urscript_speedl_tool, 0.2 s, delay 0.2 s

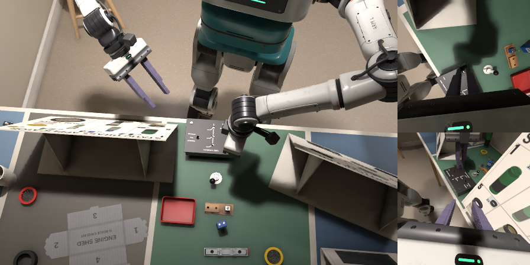R -123 898 468, 53 72 -45, -65 0 -76, 50. L 104 964 329, 0 100 0, -35 0 -94, 16. Base. Camera 1023, 0 93 37, 100 0 0

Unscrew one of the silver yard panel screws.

speedl(in_tool([0.000, 0.000, 0.000, 0.00, 0.00, 0.00]), a=5) # right
rq_move(155) # right
speedl(in_tool([0.001, 0.001, 0.000, 0.01, 0.00, 2.09]), a=5) # left
rq_move(224) # left
set_base([0.000, 0.000, 0.00])
